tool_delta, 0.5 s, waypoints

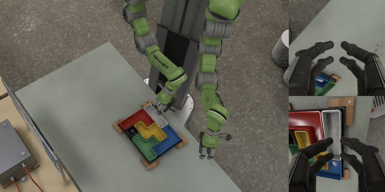R 192 1567 843, -18 97 -13, 78 22 59, 13, tips 18 -14 146, 18 15 147, -18 15 147, -18 -15 147. L 386 1525 595, -2 95 -31, -10 -31 -95, 12, tips 18 15 147, 18 -14 146, -18 -14 147, -18 14 146. Base. Camera 2512, 6 86 50, 100 -7 0

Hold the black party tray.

R507486493498496504517t500488500i500511500m500511500r500489500 L500500500500500500517t500511500i500488501m500488500r500512501 B500500500
